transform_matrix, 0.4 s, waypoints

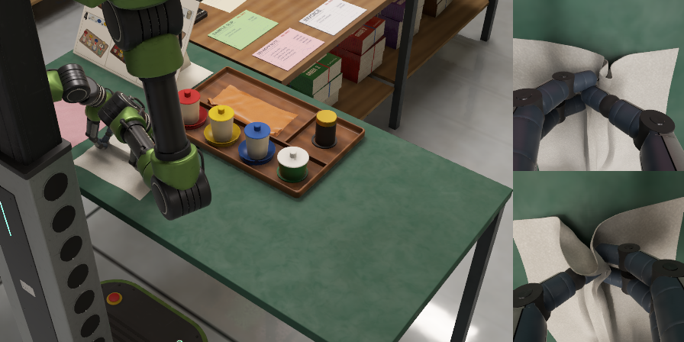R 242 -4 811, -1 0 -100, -100 6 1, 0, tips 0 -4 140, 12 6 143, -12 8 144. L 252 165 813, -1 0 -100, 100 -7 -1, 0, tips 0 -6 140, 12 -10 146, -12 -16 143. Base. Camera -773 -1144 2168, 58 45 -67, 61 -79 -1
right matrix: -0.064 -0.998 -0.005 0.242 -0.998 0.064 -0.001 -0.004 0.002 0.005 -1.000 0.811; gripper: 0.000; thumb: 0.000 -0.004 0.140; index: 0.012 0.006 0.143; middle: -0.012 0.008 0.144
left matrix: 0.066 0.998 -0.011 0.252 0.998 -0.066 0.001 0.165 0.000 -0.011 -1.000 0.813; gripper: 0.000; thumb: 0.000 -0.006 0.140; index: 0.012 -0.010 0.146; middle: -0.012 -0.016 0.143
base: 0.000 0.000 0.000

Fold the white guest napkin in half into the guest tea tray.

right matrix: -0.065 -0.998 -0.007 0.244 -0.998 0.065 -0.003 -0.005 0.003 0.007 -1.000 0.834; thumb: 0.000 0.015 0.129; index: 0.012 -0.011 0.135; middle: -0.012 -0.011 0.134
left matrix: 0.067 0.998 -0.011 0.252 0.998 -0.067 0.001 0.165 0.000 -0.011 -1.000 0.835; thumb: 0.000 -0.025 0.126; index: 0.012 0.014 0.133; middle: -0.012 -0.004 0.138
